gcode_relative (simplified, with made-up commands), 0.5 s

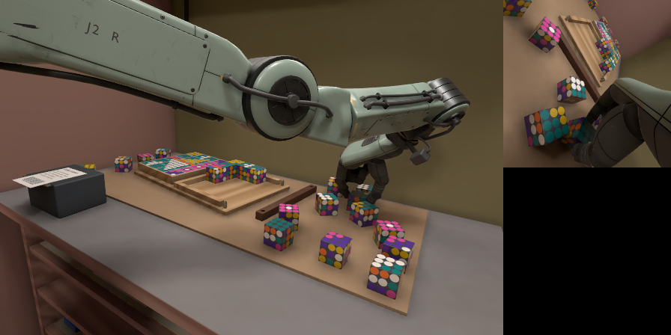R 635 -463 45, 32 -10 -94, 29 96 0, 20, tips 20 29 148, 20 83 150, 8 52 85, -13 49 76. Base. Camera -70 -377 296, 93 23 -28, 25 -97 4

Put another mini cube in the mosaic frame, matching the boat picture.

G91 G1 X-0.1 Y0.5 Z39.9 A0.0 B0.0 C-0.3 S4.6
M100 (thumb) 0.0 1.2 0.0
M100 (middle) 0.1 0.1 -5.6
M100 (ring) 0.0 0.6 -4.7
